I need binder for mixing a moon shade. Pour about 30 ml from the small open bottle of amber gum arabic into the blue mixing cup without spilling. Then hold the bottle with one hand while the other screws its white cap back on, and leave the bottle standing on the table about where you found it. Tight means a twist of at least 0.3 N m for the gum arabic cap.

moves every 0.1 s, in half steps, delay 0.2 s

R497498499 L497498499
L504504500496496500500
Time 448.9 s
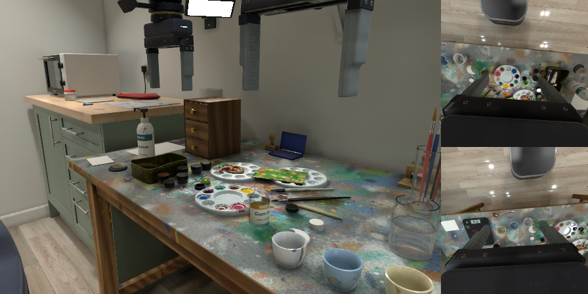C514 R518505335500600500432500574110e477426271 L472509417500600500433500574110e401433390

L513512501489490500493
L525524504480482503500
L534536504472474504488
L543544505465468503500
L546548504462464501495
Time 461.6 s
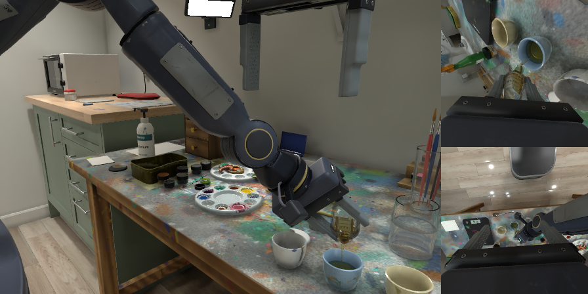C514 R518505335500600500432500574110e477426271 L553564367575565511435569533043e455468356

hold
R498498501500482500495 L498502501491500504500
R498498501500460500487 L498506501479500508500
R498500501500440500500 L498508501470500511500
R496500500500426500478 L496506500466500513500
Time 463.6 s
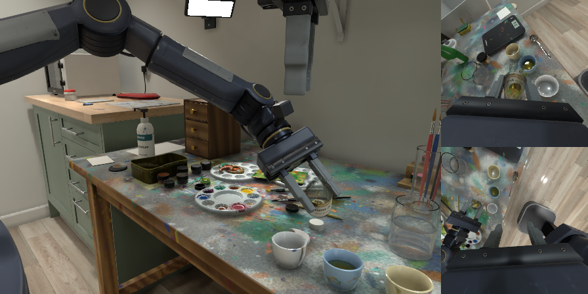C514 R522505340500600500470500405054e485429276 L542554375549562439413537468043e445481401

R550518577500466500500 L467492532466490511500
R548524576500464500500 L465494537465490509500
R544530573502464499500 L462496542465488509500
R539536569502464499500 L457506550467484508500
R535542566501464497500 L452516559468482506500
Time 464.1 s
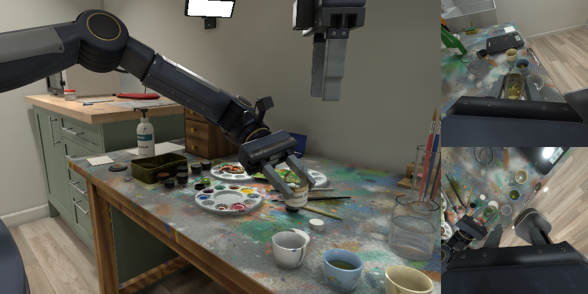C514 R536510361499600499501499400054e498440296 L534553384549544425414515452043e438488411

R530548563501464497500 L452536561477484502500
R526552559502466499500 L459554550490490502500
R523558555502466499500 L471560532496494501500
R520566552502464499500 L484556519
R514570548501464497500 L492540507
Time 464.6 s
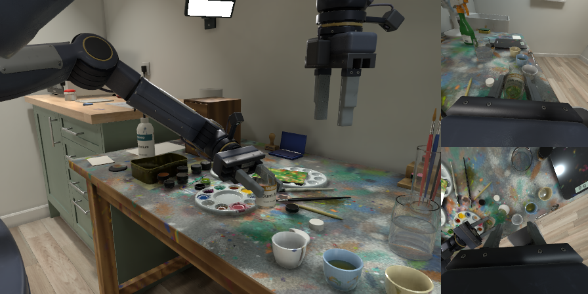C514 R545523378499600500533500406054e507456312 L522562399558531424420500439043e429498421

R511576545499464498500 L496526500
R505582543500464500500 L497512499
R501584538502466499500
R499578530502470499500
R496566525502476499500
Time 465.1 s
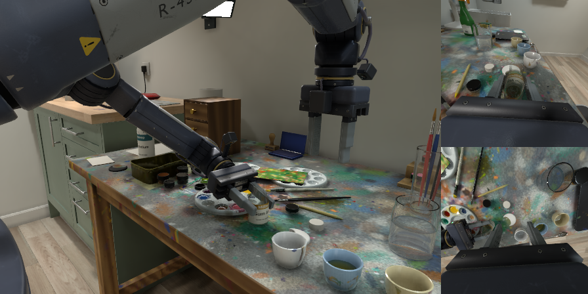C514 R548544391499600499563500422054e510473325 L521570400558531425421500439043e429504421

R496552517502482499500
R495536510501488497500
R497518503499494498500
R497504499500498500500
hold
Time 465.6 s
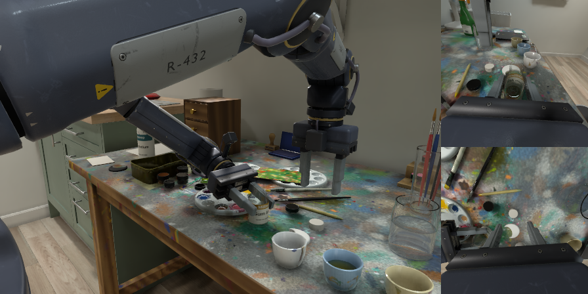C514 R548559397500600500576500435054e510482330 L521570400558531425421500439043e429504421

hold
hold
hold
hold
R497496497
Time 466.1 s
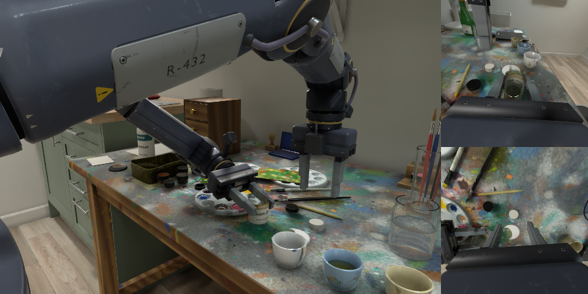C514 R548559397500600500576500435054e510482330 L521570400558531425421500439043e429504421

hold
hold
hold
R501516502500500500497
R501536504
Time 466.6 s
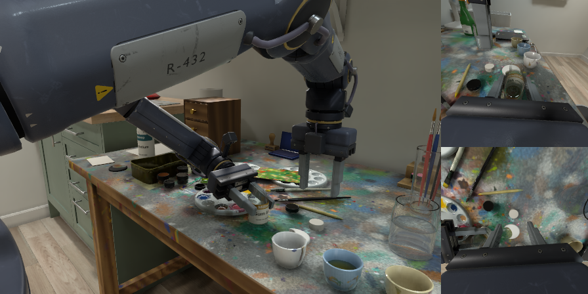C514 R548559396500600500576500435054e510481329 L521570400558531425421500439043e429504421

R501556504
R501564502
R497562499500500500495
R499548498
R499532498
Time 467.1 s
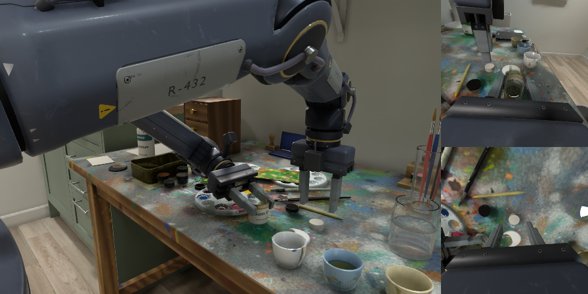C514 R548572398500600500576500435046e511491333 L521570400558531425421500439043e429504421

R497522499
R497510499
hold
hold
R499498498502500499460
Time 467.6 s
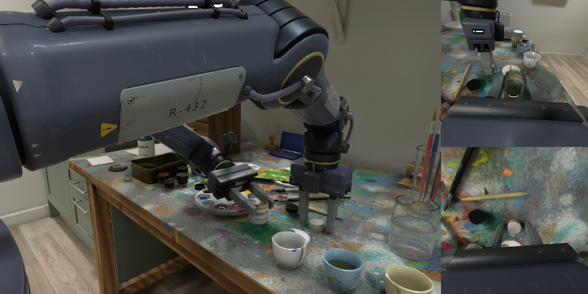C514 R548579398500600500576500435046e511494333 L521570400558531425421500439043e429504421

R497498499502500499460
R497498499500500500460
R497498499500500500463
hold
hold
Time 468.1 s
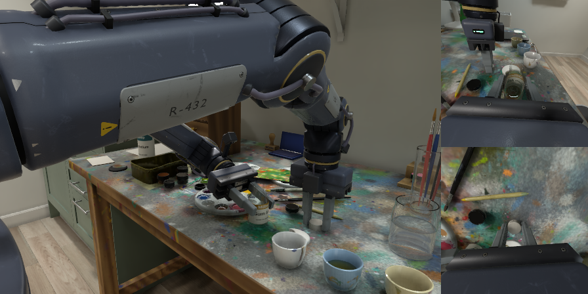C514 R548579398500600500576500435028e511494333 L521570400558531425421500439043e429504421

hold
hold
hold
hold
R499476498500496500500
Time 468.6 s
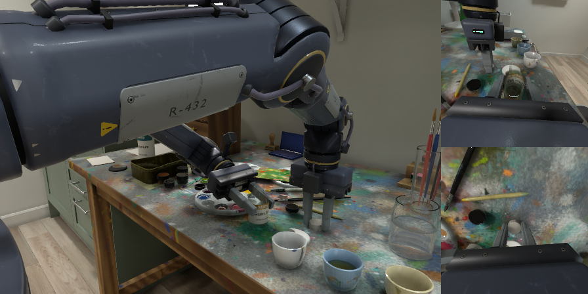C514 R548579398500600500576500435028e511494333 L521570400558531425421500439043e429504421

R497450497500494500500
R493422498500490500500
R487408500500488500500
R475402503500484500500e501458485
R461410504498480501500e505468479
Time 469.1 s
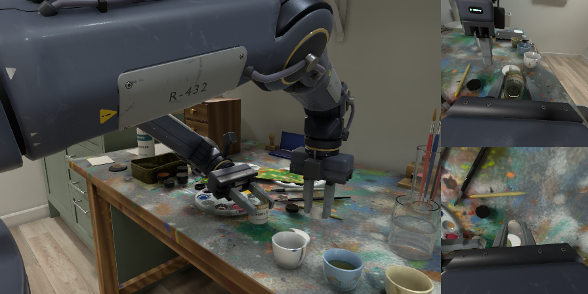C514 R548567398500600500580500440028e510485331 L521570400558531425421500439043e429504421

R441430507498478501500e499466485
R424454514500476500500
R412482516500476500500
R412504516500476500500
R428520512500482500500
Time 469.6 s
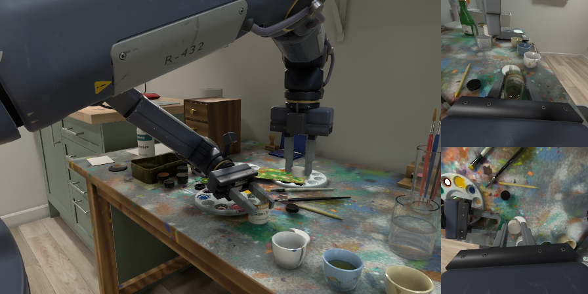C514 R533549400501600500590500457028e509473327 L521570400558531425421500439043e429504421

R445526508501486502500
R465526504
R484522502500498500500
R493512498
hold
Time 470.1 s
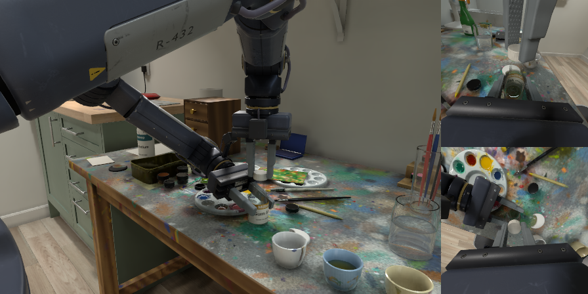C514 R518554403500600500595500468028e507473329 L521570400558531425421500439043e429504421

hold
hold
hold
hold
R502500499506500500500
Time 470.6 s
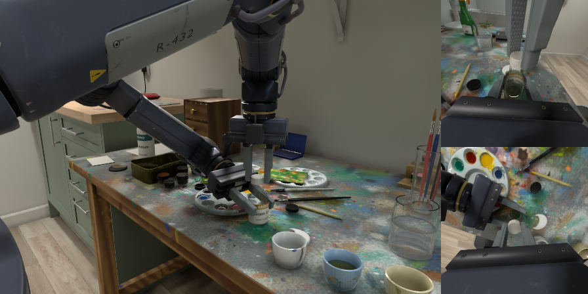C514 R518555403500600500595500468028e507473329 L521570400558531425421500439043e429504421

R502502499519500499500
R503502497527500498500
R500502496527500498500
R498504494525500497500
R497506499516500498500
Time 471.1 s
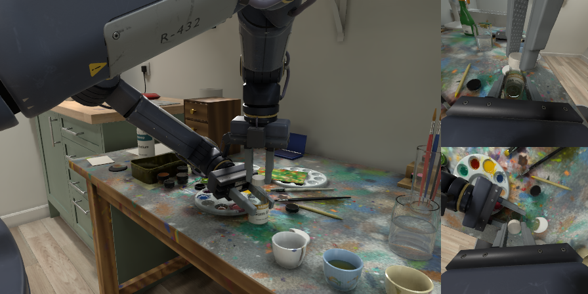C514 R519556403501599514595503469028e511469321 L521570400558531425421500439043e429504421

R499504503
R498504507
R498502507
R500502504494500500500
R500502504487500500500
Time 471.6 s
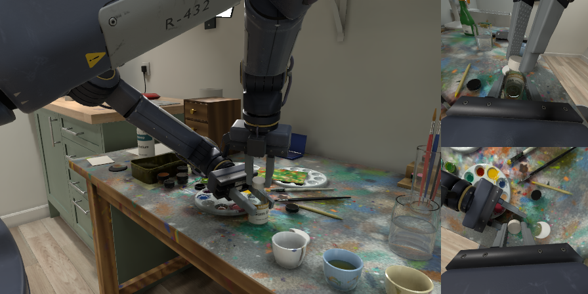C514 R518558404502597523595505469028e512469319 L521570400558531425421500439043e429504421

R499502503479500501500
R500504500475500501500
R499504498477500502500
R499504496484500502500
R499504496491500499500
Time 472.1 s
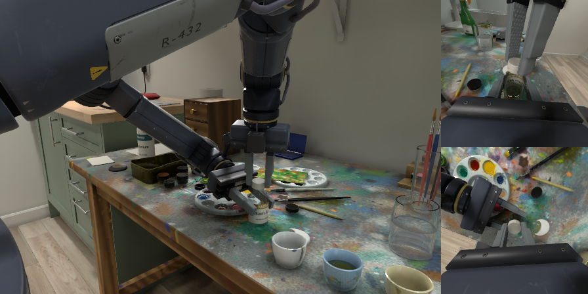C514 R518558404500600506595501468028e508474328 L521570401558531425421499439043e429504421

hold
R499502498
hold
hold
R501502497500532500500
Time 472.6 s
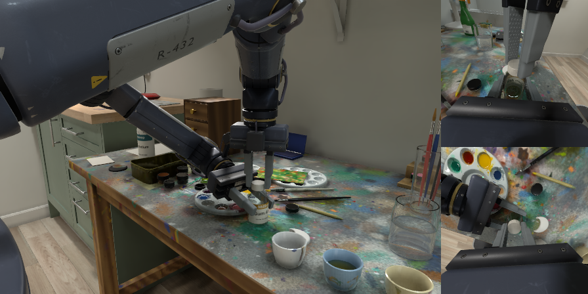C514 R518559404500600500595500468028e507475330 L521570401558531425421500439043e429504421

R501504497500568500500
R499504498500594500500
R499504498500604500500
R499504496498612501500
R500504496498614501500
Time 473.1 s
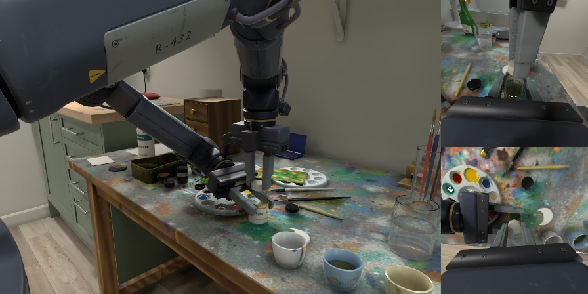C514 R518559404500600500567500425028e505473331 L521570401558531425421500439043e429504421

R500504496500616500500
R500504496500616500500
R500504496498614501500
R500504496498614501500
R500504496498616501500
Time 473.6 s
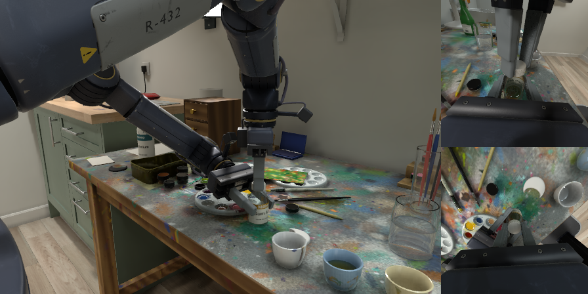C514 R518559404500600501470501405028e501469334 L521570400558531425421500439043e429503421

R500504496498614501500e487502511
R499506496498612501500
R499504496500612500500
R499504496500614500500
R499506496500616500500
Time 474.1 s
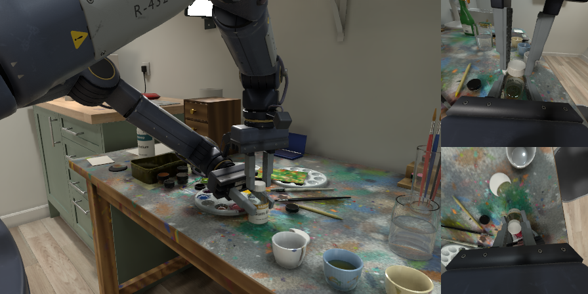C514 R518559404500600500403500478028e496467336 L521570400558531425421500439043e429504421

R499506496498614501500
R499506496500612500500
R499506496500614500500
R499506496500614500500
R499506496500614500500
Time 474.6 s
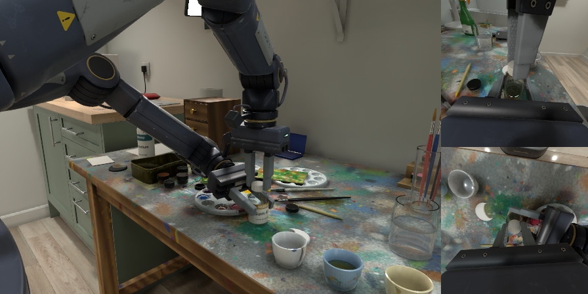C514 R518559404500600500432500574028e490466340 L521570400558531425421500439043e429504421

R499506496500616500500
R499506496500614500500
R499506496500612500500
R499506496500612500500
R499506496500614500500
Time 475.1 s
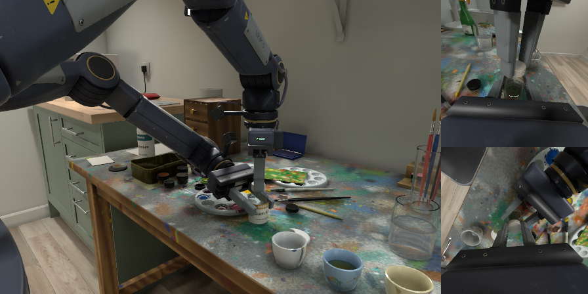C514 R518560404500600500529500596028e484465343 L521570400558531425421500439043e429504421

R499506496500610500500
R499504498500604500500
R499504498500592500500
R499504498499578498500
R499504498499562498500
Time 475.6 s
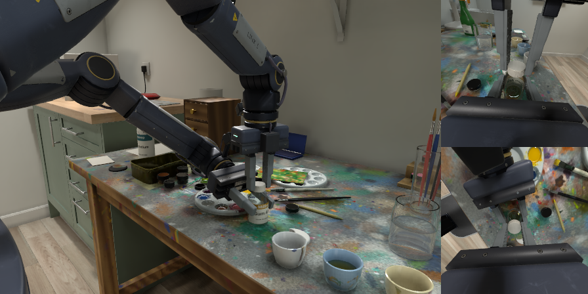C514 R518560404500600500596500528028e478466346 L521570400558531425421500439043e429504421

R499504498500548500500
R499504498500538500500
R499504498500528500500
R499504498500518500500
hold
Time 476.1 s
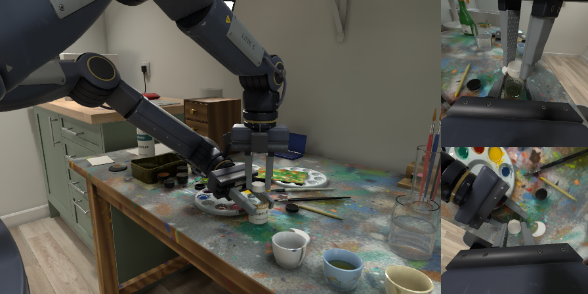C514 R518560404500600500598500483028e475466348 L521570400557531424420500440043e430504420

hold
R499498498500500500500 L499498498500500500500
hold
hold
hold
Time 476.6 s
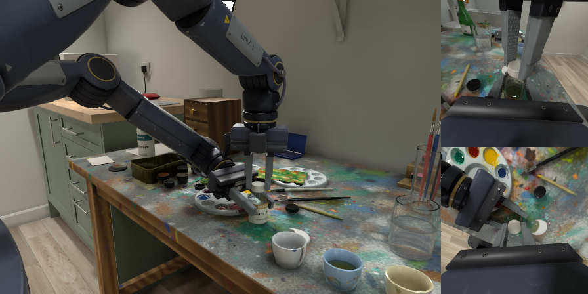C514 R518560404500600500598500480028e475466348 L521570400557531423420499440043e430504420

R499498498500502500522 L499498498500498500523
hold
hold
hold
L499498498502500499500
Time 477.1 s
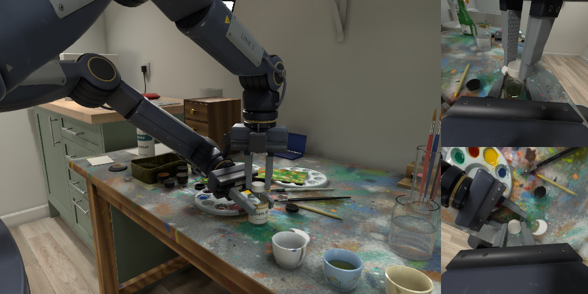C514 R518560404500600500598500479028e475466348 L521570400557531424420499440053e430504420

hold
hold
R500484496500502500500 L489494511500498500500
R502462493500504500500 L476484528
R504438483500496500500 L464468546
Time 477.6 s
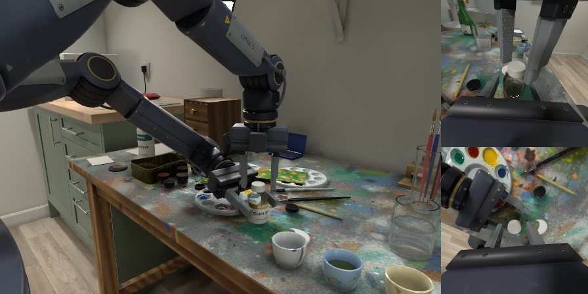C514 R518560404500600500598500479050e475466348 L521570400557531424420500440066e429504421

R508428471500484500500 L456456553
R513432461500474500500 L458452552
R515446456500468500500 L466454541
R517460453500470500500 L476460528
R518466451500474500500 L484468519
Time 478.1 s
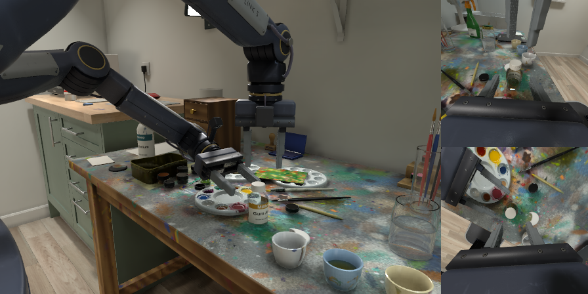C514 R521544398500600500600500491050e475454340 L511561413558531425421500439066e421496425

R515476456500484500500 L491482510
R514484463500492500500 L496492501
R509490478
R503494490
hold
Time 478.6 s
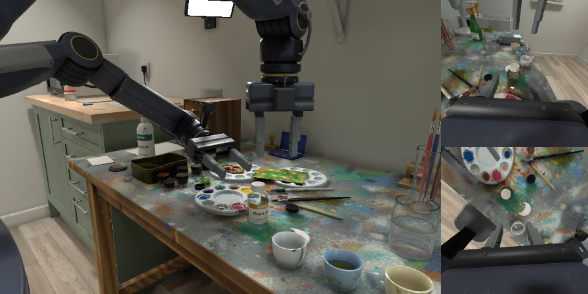C514 R525537387500600500600500508050e477448332 L508555417558531424421500439066e419493426

hold
hold
hold
hold
L500498496
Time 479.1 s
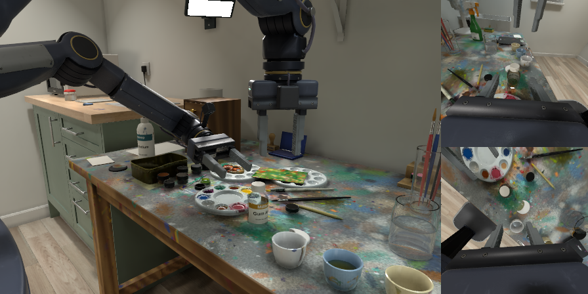C514 R525537387500600500600500508050e477447332 L508555417558531424421500439066e419493426

hold
hold
hold
hold
hold
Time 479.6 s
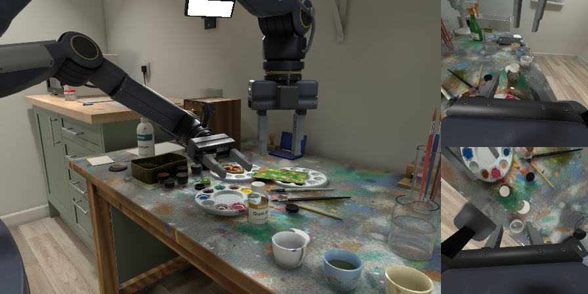C514 R525537387500600500600500508050e477448332 L508555417558531424421500439066e419493426

hold
hold
hold
hold
hold
